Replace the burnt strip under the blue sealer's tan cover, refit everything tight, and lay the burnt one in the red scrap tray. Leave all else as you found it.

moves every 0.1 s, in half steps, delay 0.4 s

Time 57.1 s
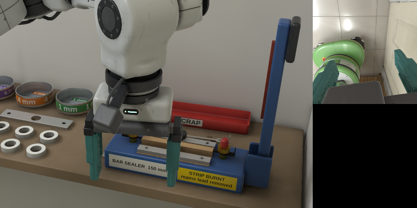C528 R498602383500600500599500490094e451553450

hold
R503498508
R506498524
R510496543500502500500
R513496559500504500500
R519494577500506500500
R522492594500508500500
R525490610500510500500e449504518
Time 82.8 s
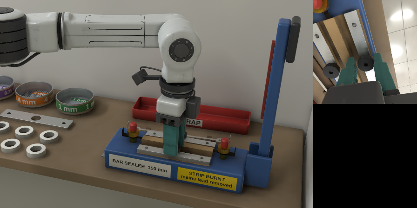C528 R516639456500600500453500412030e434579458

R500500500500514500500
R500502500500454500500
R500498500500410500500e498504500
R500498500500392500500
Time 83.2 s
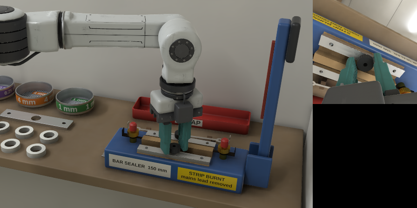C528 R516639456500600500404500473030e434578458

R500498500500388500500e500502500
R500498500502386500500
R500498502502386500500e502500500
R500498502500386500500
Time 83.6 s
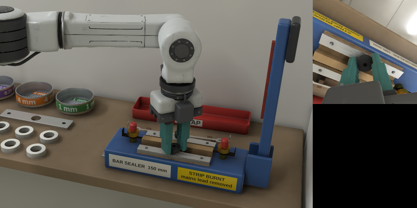C528 R516639456500600500412500452025e434578458

R500496502500386500500e498502500
R500496502502386500500
R500496502502388500500e500500500
R500496502500388500500
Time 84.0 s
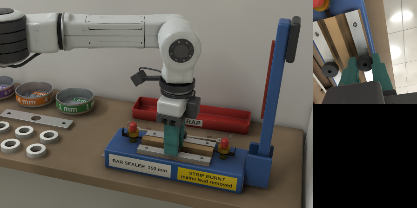C528 R516639456500600500476500403025e434579458

R500496502500386500500e500500500
R500496502502386500500
R500494502502386500500e500500500
R500494504502386500500
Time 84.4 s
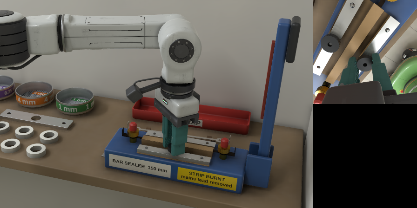C528 R516639456500600500555500417025e434580458

R500494502502386500500e500500500
R500500502502386500500
R500498502500388500500e500502500
R500498502500388500500
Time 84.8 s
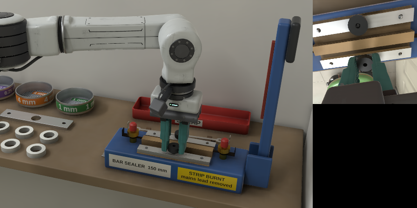C528 R516639456500600500599500485025e434581457

R498498502502394500500
R498498502502432500500
hold
R500500502500496500500
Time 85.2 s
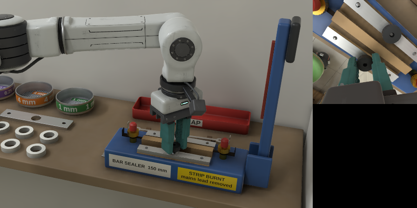C528 R516638456499600500578501563025e434582457

hold
hold
R496480500502508500500
R492462503502520500500
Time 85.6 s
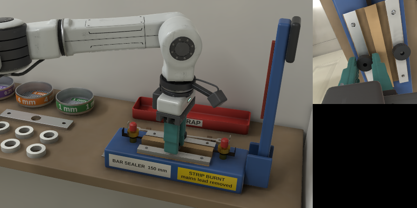C528 R516638456500600500538500593025e434583457

R471452509500544500500e475470508
R449458512498568502500e451472512
R429472516500588500500e431482514
R419492517500600500500e419496511
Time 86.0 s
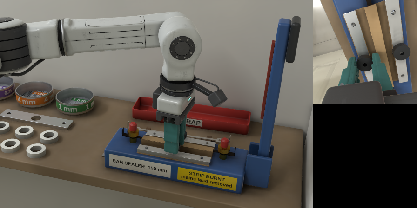C528 R516637456500600500539500592025e434583457

R413498519500606500500e412498507
R415506519500604502500e416500503
R427520516500594502500e430506500
R441534513498578502500e444514497
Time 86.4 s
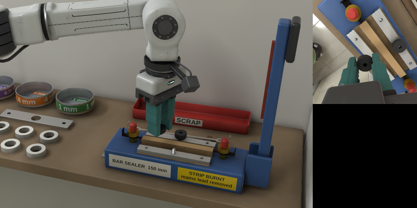C528 R507629459500600500576500566025e424578460

R464550507498552502500
R486552503500528500500
R498544500
R500528500500502500510
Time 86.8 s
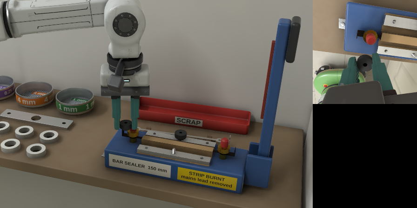C528 R489630463500600501600500497025e407578461

R502512500500500500508
R502504500
hold
hold
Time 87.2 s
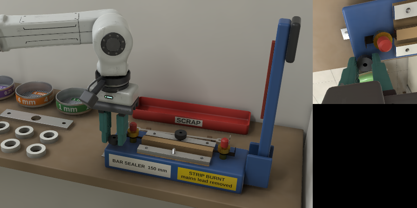C528 R485640464500600500596500472025e402584460

hold
hold
hold
R500480500500506500500
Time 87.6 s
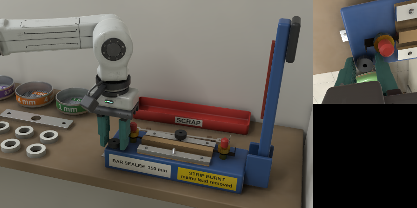C528 R485642464500600500596500472033e402585460

R502460500500518500500
R516448503500550500500e516464505
R531450505500584500500e533460505
R545462508500600500500e545468504
R551478508500604500500e548484502
R553488510500604500500e550490500
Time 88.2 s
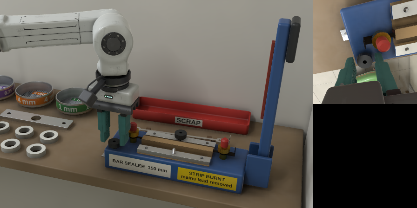C528 R485638464500600500594500466033e403583460

R551496510500604500500e550490500
R549500510500604500500e550490498
R549498510500604500500e548496494
R549496510502604498500e546496494
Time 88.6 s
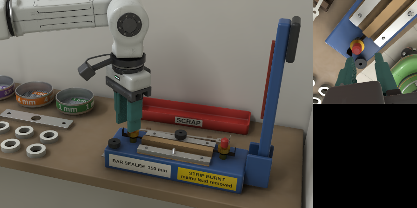C528 R493630466500600500553500415033e411576461

R551504510500606498500e547498492
R551504510500606500500e553498491
R553504510502604500500e555496487
R547524508502598500500e551508488
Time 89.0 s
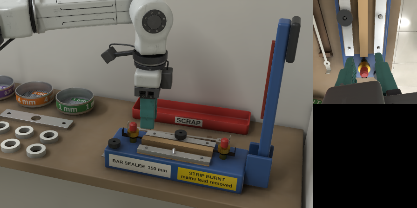C528 R504629468500600499479499402033e422575460

R539536507500586498500e539514489
R520544504500554500500
R508530501502524498500
R502520500
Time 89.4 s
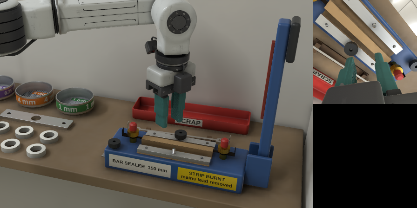C528 R515631470499600499417499444033e434575458

R498506500500502500500
hold
hold
hold
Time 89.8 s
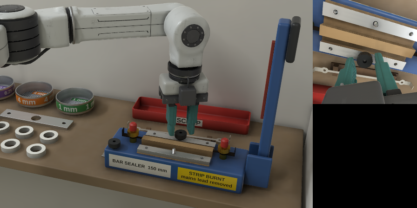C528 R520638471500600500401500484033e439578456

R500500498500500500496
R502500498500500500481
hold
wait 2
R500498500500496500500
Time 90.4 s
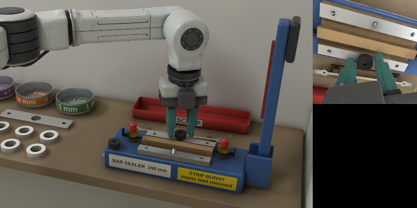C528 R520639471500600500401500485033e439578456

R500498500500482500500
R500498500500464500500
R500498500500432500500
R500498500500406500500e498500500
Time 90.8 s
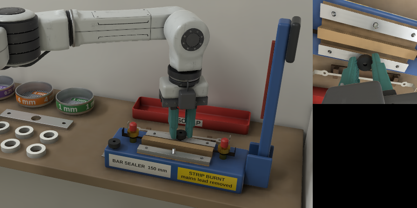C528 R520639470500600500401500485024e439578456

R500498500500394500500
R500498500500390500500
R500498500500390500500e500500500
R500498500500390500500
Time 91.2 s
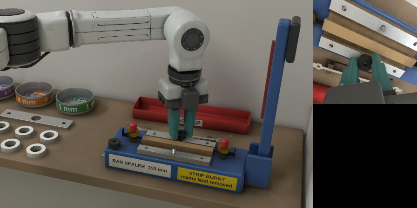C528 R520639470500600500409500458024e439579456

R500498500500390500500
R500498500500390500500e498500500
R500498500500390500500
R500498500500390500500
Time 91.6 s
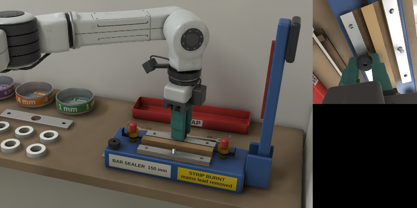C528 R520639470500600500466500406024e439580456

R500498500500390500500e500502500
R500498500500390500500
R500498500500390500500
R500498500500392500500e502502500
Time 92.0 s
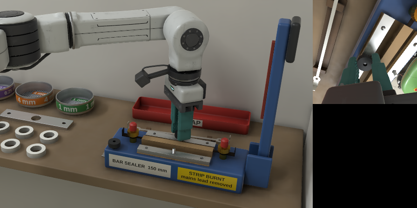C528 R520639470500600500544500410024e439580456

R500498500500392500500
R500498500500390500500
R500498500500390500500e504500500
R500498500500390500500
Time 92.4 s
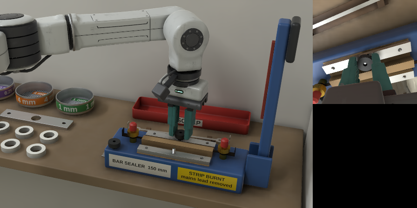C528 R520639470500600500595500470024e439581456

R500498500500390500500
R500498500500398500500e504502500
R500498500498434500500
hold
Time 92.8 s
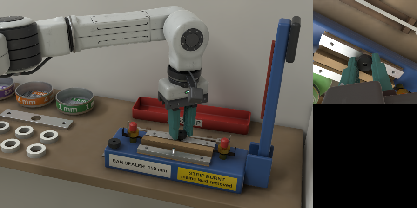C528 R520639471500600500588500547024e439582456

R500498500500496500500
hold
hold
R500498500500502500510
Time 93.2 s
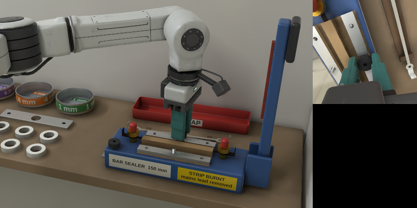C528 R520639471500600500539500592024e439582456

R500498500500512500506
R500498500500550500500
R500498500500590500500
R500500498500610500500e498494500
R500500498500612500500
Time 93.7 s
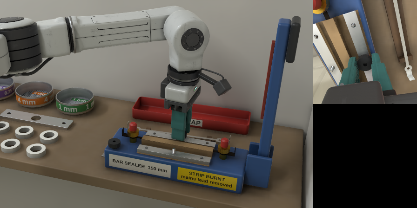C528 R520639471500600500538500592024e439583456

R500500500500612500500
R500502500500614500500e502492502
R500498500500614500500
R498498500500612500500
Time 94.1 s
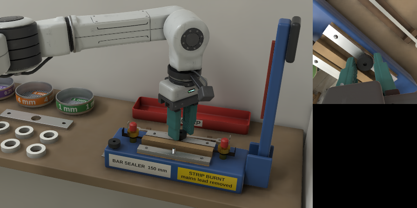C528 R521639470500600500586500551030e439582456

R498498500500612500500e498496500
R500500500500614500500
R500500500500614500500
R500502500500614500500e498494500
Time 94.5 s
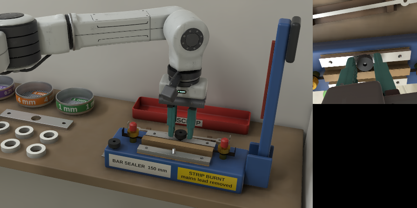C528 R521639471500600500596500471030e439581456

R500498500502612500500
R500498500502612500500
R500500498500614500500e498498500
R500500498500614500500
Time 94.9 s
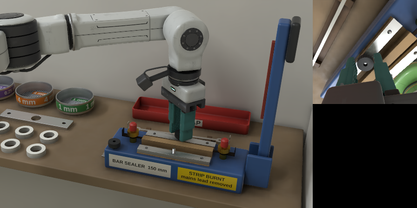C528 R520639471500600499543499410030e439581456

R500498500500612500500
R500500500500612500500e504494502
R500500500500614500500
R500498500500606500490
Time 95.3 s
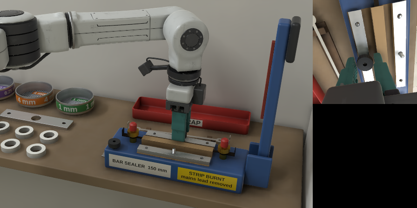C528 R520639471500600500462500407030e439580456

R500496500500564500500
R500500500500514500500
R500500500500456500500e500494500
R500500498500412500500
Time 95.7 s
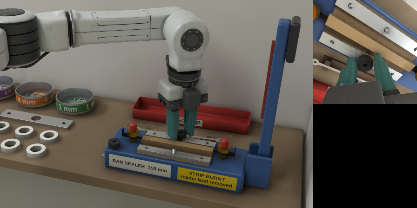C528 R520639471500600500406500465030e439579456

R500498500500390500500
R500498500500386500500e500502500
R500498500500386500500
R500498500500388500500
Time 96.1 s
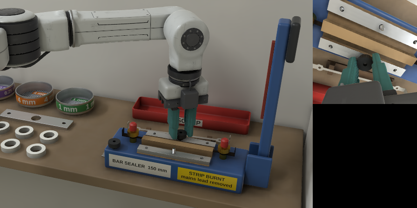C528 R520639471500600500408500461025e439579456

R500498500500388500500e498500500
R500498500500386500500
R500498500500386500500
R500498500500386500500e502500500
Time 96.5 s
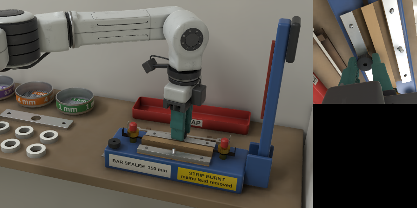C528 R520639471500600500466500406025e439579456

R500498500500386500500
R500498500500386500500
R500498500500388500500e502502500
R500498500500388500500
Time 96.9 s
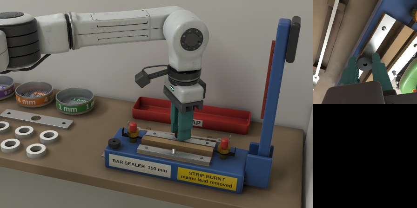C528 R520639470500600500547500412025e439580456

R500498500500386500500
R500498500500386500500e502500500
R500498500500386500500
R500498500500386500500
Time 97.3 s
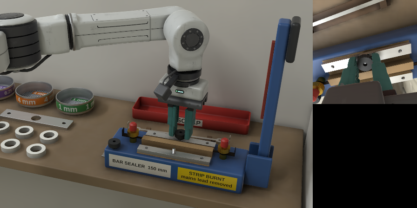C528 R520639470500600500597500475025e439581456

R500498500500388500500e502502500
R500498500500396500500
R498498500500432500500
hold
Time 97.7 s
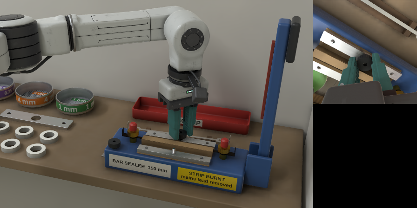C528 R521639470500600500584500555025e439581456

hold
hold
R500498500500502500510
R500498500500512500506
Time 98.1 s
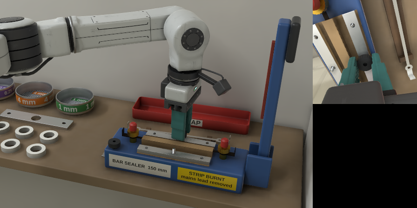C528 R521639470500600500538500593025e439583456

R500498500500550500500
R498498500500590500500e500490502
R500500498500608500500
R500500500500612500500
R500500500500614500500
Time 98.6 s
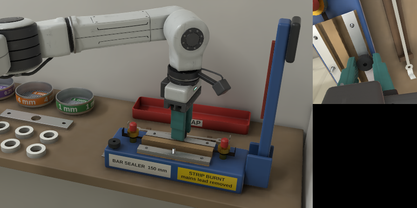C528 R520639471500600500544500590032e439583456

R500500500500614500500e500492500
R500498498500614500500
R500498500500612500500
R500502500500612500500e498498500
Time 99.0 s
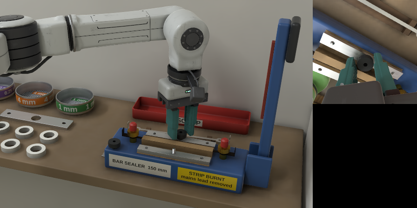C528 R520639471500600500595500532031e439582456

R500500500500614500500
R500498500500614500500e496492500
R500500500500612500500
R500500500500612500500
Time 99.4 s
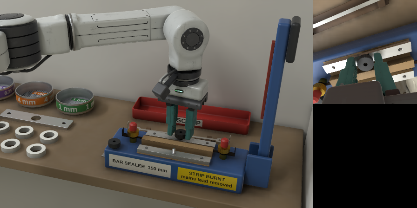C528 R520639471500600500588500452031e439581456

R500500498500614500500e498496500
R500498498500614500500
R500498500500614500500
R500500500500612500500e498496500
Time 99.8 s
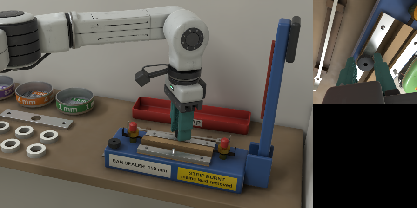C528 R520639471500600500524500403031e439580456

R500500500500612500500
R500500500500614500500e498492500
R500500500500606498489
R500498500500564498500
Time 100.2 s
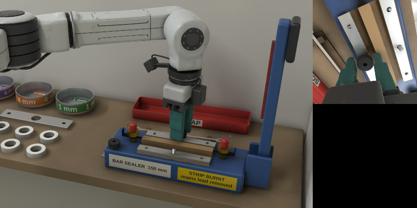C528 R520639471500600500444499417031e439580456

R500500500500514500500
R500498500500456500500
R500498498500410500500e498500500
R500498500500390500500
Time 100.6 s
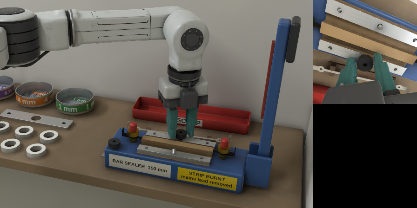C528 R520639471500600500402500479031e439578456

R500498500500388500500e500500500
R500498500500386500500
R500498500500386500500e500502500
R500498500500386500500
